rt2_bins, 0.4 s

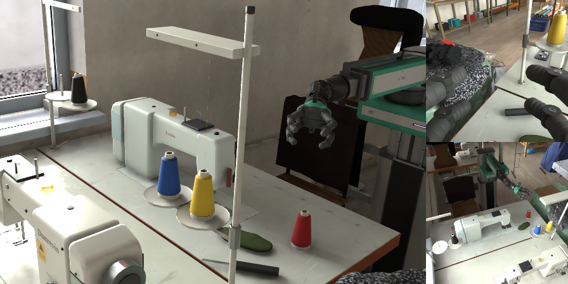R 784 117 292, 83 52 -21, 53 -85 0, 55, tips 18 -36 147, 18 35 147, -18 36 147, -18 -35 146. Camera 1787 816 735, -64 -67 -37, -73 68 4

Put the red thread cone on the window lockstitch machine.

0 110 129 129 130 127 132 143 128 128 128 128 128 128 128 128 128 128 128 128
